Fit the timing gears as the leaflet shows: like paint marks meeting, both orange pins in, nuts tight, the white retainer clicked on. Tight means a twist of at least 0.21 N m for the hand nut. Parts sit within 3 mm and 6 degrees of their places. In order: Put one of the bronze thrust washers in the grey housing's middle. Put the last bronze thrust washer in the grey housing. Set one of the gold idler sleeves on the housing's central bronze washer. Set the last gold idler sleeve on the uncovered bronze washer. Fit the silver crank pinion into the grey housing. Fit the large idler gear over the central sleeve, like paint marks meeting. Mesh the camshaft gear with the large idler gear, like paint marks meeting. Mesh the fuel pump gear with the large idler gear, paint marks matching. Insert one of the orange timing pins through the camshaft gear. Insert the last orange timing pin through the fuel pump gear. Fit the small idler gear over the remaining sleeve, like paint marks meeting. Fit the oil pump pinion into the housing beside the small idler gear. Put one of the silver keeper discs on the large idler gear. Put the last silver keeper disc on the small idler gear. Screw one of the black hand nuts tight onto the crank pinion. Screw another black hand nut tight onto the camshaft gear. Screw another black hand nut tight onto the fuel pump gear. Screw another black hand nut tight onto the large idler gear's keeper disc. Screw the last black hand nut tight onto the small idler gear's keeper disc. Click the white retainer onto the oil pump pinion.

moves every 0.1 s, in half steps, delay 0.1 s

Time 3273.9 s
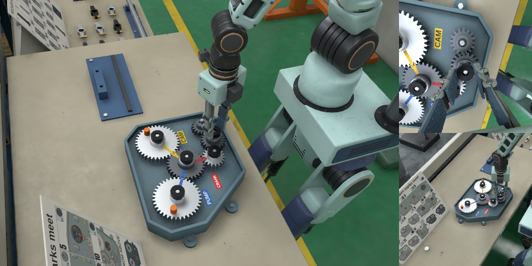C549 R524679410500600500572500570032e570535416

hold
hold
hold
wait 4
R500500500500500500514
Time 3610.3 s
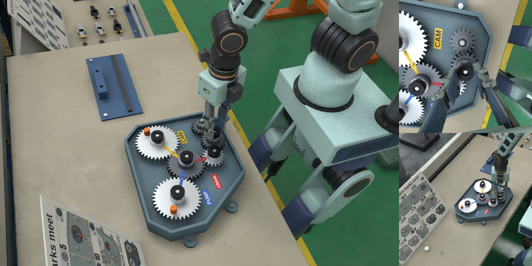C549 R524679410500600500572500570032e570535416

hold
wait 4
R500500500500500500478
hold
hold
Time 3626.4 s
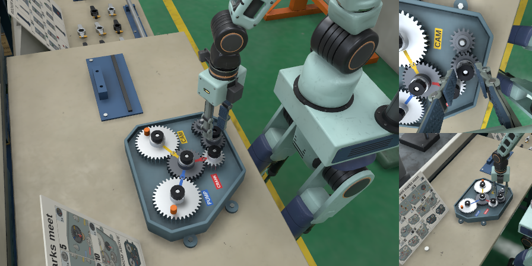C549 R524679410500600500572500570041e570535416

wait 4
R500500500500500500478
hold
hold
hold
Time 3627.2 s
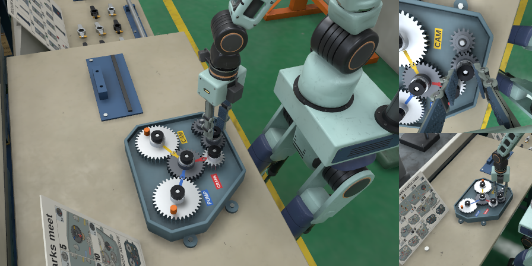C549 R524679410500600500572500570032e570535416

hold
hold
hold
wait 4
R500500500500500500514
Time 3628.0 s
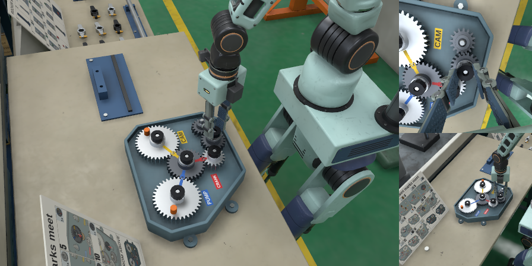C549 R524679410500600500572500570031e570535416

R500500500500500500509
hold
hold
hold
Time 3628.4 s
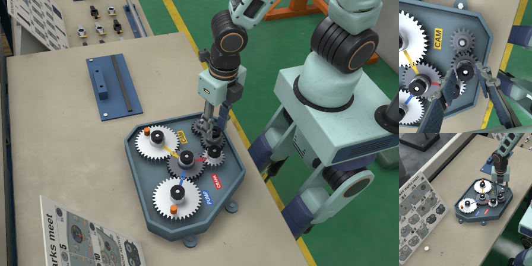C549 R524679410500600500572500570040e570535416

hold
hold
hold
R500500500500500500478
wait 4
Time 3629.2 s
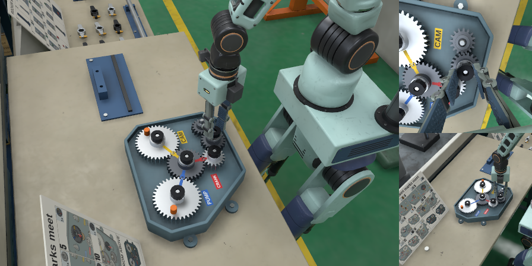C549 R524679410500600500572500570032e570535416

hold
hold
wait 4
R500500500500500500514
R500500500500500500509
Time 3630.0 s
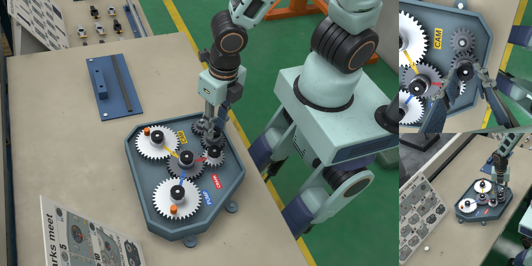C549 R524679410500600500572500570031e570535416

hold
hold
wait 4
R500500500500500500478
hold
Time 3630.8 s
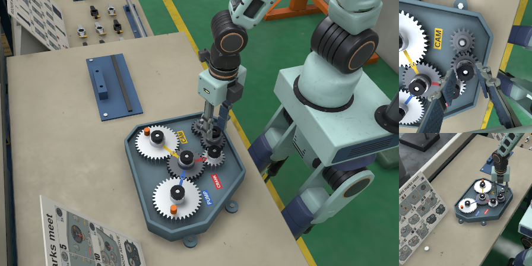C549 R524679410500600500572500570040e570535416

hold
hold
hold
hold
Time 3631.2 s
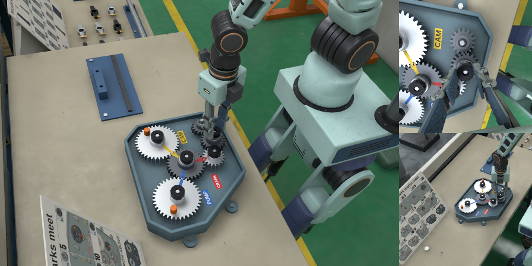C549 R524679410500600500572500570031e570535416

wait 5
R500500500500500500514
R500500500500500500509
hold
hold
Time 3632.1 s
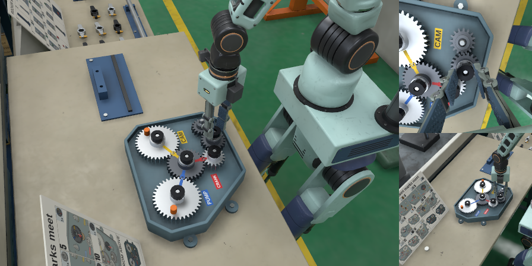C549 R524679410500600500572500570038e570535416

hold
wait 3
R500500500500500500478
hold
hold
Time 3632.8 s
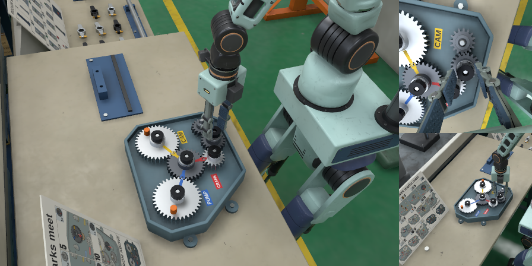C549 R524679410500600500572500570036e570535416

hold
hold
hold
hold
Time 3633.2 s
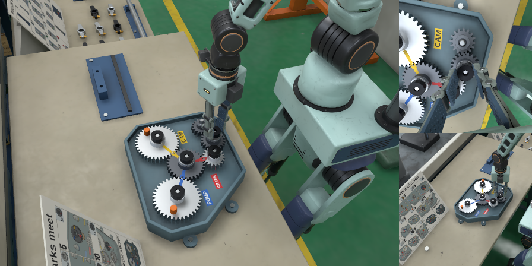C549 R524679410500600500572500570031e570535416

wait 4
R500500500500500500515
R500500500500500500509
hold
hold
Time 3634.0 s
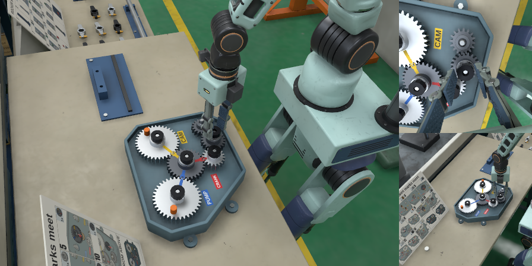C549 R524679410500600500572500570041e570535416

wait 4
R500500500500500500478
hold
hold
hold
